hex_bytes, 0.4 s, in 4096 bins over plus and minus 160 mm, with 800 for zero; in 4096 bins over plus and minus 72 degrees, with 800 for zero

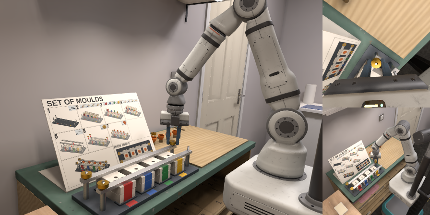R 66 311 930, 0 100 0, 100 0 1, 27. Base. Camera 1286, 1 18 98, 100 -6 0

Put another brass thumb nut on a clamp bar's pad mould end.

7FD7FD802802800D9ECE8800800800
